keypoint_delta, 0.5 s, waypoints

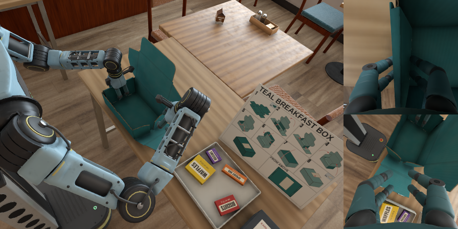R 62 709 499, -29 90 32, 40 -19 90, 29, tips 19 -23 131, 19 23 131, -19 23 131, -19 -23 131. L -153 866 755, 3 99 10, 62 6 -78, 21, tips 18 25 131, 19 -12 130, -19 -16 131, -19 27 131. Base. Camera 899, 9 80 59, 99 -11 0

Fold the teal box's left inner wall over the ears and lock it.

R417535571625517462544527452i500499500m500499500r500500500 L500500500497500504502501497t500499500i500501500m500500500r500500500
